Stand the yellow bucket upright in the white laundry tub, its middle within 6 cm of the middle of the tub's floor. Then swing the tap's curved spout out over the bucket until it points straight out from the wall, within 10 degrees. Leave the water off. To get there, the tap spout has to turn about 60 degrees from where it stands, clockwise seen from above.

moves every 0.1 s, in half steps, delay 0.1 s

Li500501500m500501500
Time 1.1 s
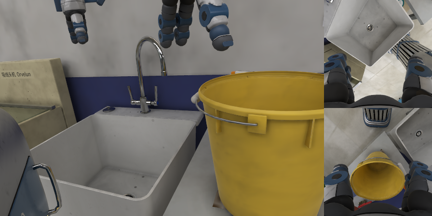C520 R511504338500600500464500593114t500428616i515570617m485570617e478412279 L441500417500600500536500407115t500572616i515429617m485429617e399402370

L512500496498500499500t500495500i500505500m500505500
L533502491497500498500
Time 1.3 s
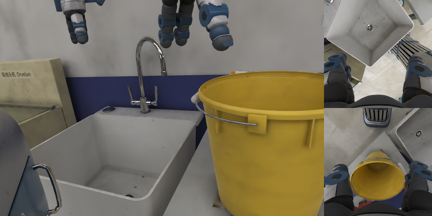C520 R511504338500600500464500593114t500428616i515570617m485570617e478412279 L442500417500600500536500407115t500572616i515430617m485430617e399402370

L558506486494500498500i500505500m500505500
L582508479489502498500t500496500i500504500m500504500
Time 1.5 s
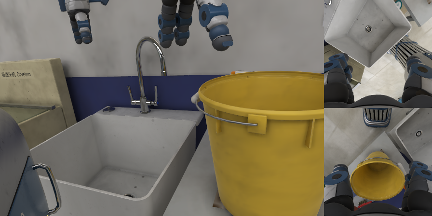C520 R511504338500600500464500593114t500428616i515570617m485570617e478412279 L446500416501600498536498407111t500568616i515434618m485434618e401402371

L596508476488502497500t500495500i500504500m500504500
L602510475489500495500t500495500i500504500m500504500
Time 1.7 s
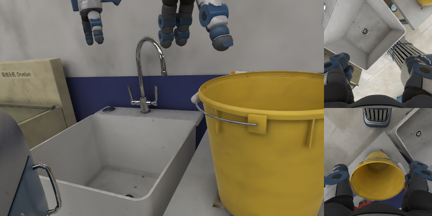C520 R511504338500600500464500593114t500428616i515570617m485570617e478412279 L457501414502600494536493407107t500566616i515436618m485436618e406404374

L601510472489500495500t500496500i500504500m500504500
R498498499 L601508472489502495500t500496500i500504500m500504500
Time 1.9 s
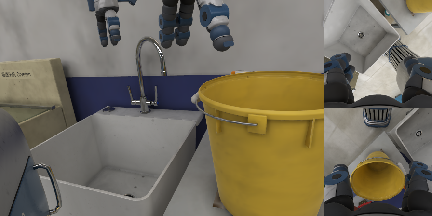C520 R511504338500600500464500593114t500428616i515570617m485570617e478412279 L468503411503599489535489407102t500563616i515439618m485439618e412406377

L601508472489502495500t500496500i500504500m500504500
L602510475489500495500t500496500i500504500m500504500
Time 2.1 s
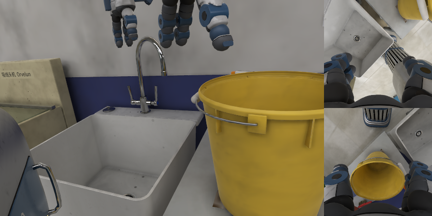C520 R511504338500600500464500593114t500428616i515570617m485570617e478412279 L479503408505599485535484407098t500561616i515441618m485441618e419410379

L602510475489500495500t500496500i500504500m500504500
L600510474489500495500t500495500i500504500m500504500
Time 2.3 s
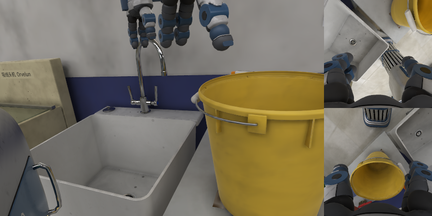C520 R511504338500600500464500593114t500428616i515570617m485570617e478412279 L491505405506598481534480408093t500559616i515443618m485443618e426414381

L601510472487502494500i500504500m500504500
L601510472487502494500t500495500i500505500m500505500
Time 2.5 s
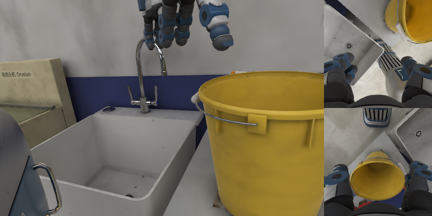C520 R511504338500600500464500593114t500428616i515570617m485570617e478412279 L502506402508597476534475409089t500556616i515445618m485445618e434418383

L600510474489500495500t500496500i500509500m500509500
L600512474489500495500t500495500i500505500m500505500
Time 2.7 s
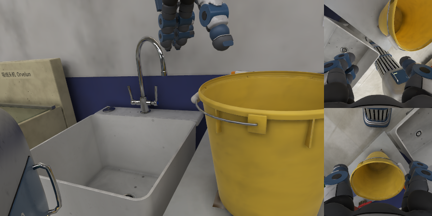C520 R511504338500600500464500593114t500428616i515570617m485570617e478412279 L514507399510595471533470410084t500554616i515447618m485447618e442425384

L596522473487500494500t500491500i500504500m500504500
L587536472487500494500t500495500i500504500m500504500
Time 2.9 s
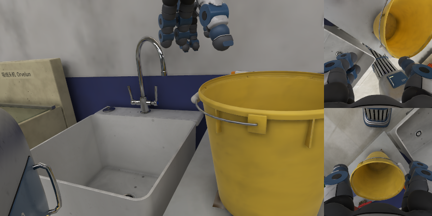C520 R511504338500600500464500593114t500428616i515570617m485570617e478412279 L525509396511594467532465412078t500552616i515451618m485451618e450432384

L565540476490502493500t500495500i500504500m500504500
L535538485493502495500t500496500i500504500m500504500
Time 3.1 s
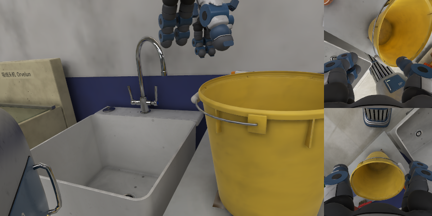C520 R511504338500600500464500593114t500428616i515570617m485570617e478412279 L534513393513592462531460414072t500547616i515453618m485453618e458441383

L512526493497500498500t500495500i500505500m500505500
Lt500495500i500505500m500505500
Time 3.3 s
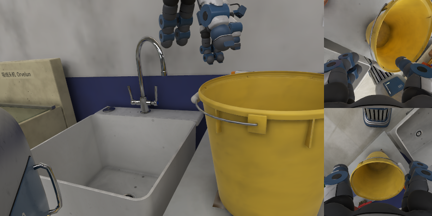C520 R511504338500600500464500593114t500428616i515570617m485570617e478412279 L537518392513591460530458414068t500546616i515455618m485455618e461447383

L498500499i500505500m500505500
Li500502500m500502500
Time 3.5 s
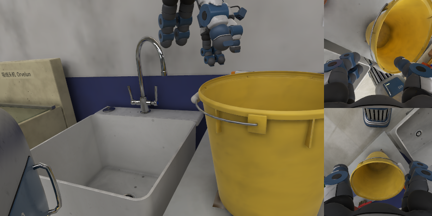C520 R511504338500600500464500593114t500428616i515570617m485570617e478412279 L537518392514591460530458414063t500543616i515457618m485457618e462448383

hold
L499510497t500495500i500505500m500505500
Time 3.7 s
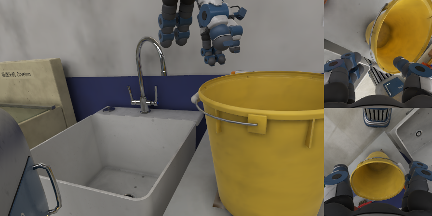C520 R511504338500600500464500593114t500428616i515570617m485570617e478412279 L537518392514591460530458414060t500542616i515459618m485459618e462448383

L500526493t500495500
L502546489t500495500i500505500m500505500
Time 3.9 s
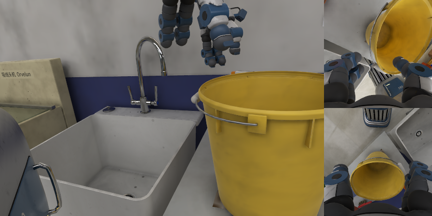C520 R511504338500600500464500593114t500428616i515570617m485570617e478412279 L537520391514591460530458414057t500540616i515460618m485460618e462448383

L505560486t500496500i500505500m500505500
L504568483t500496499i500504499m500504499
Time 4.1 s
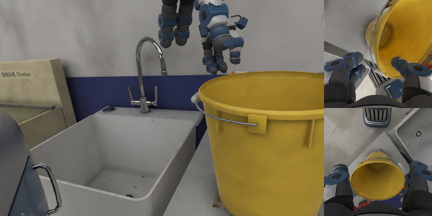C520 R511504338500600500464500593114t500428616i515570617m485570617e478412279 L538526390514591460530458414052t500537616i515463618m485463618e463450383

L504570483t500498500i500503500m500503500
L503560485t500496499i500503499m500503499
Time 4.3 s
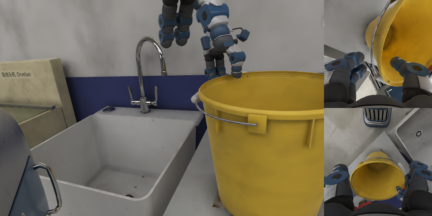C520 R511504338500600500464500593114t500428616i515570617m485570617e478412279 L538534388514591460530458414048t500535616i515465617m485465617e464454383

L502544489t500500501i500501500m500501500
L502524494t500501500
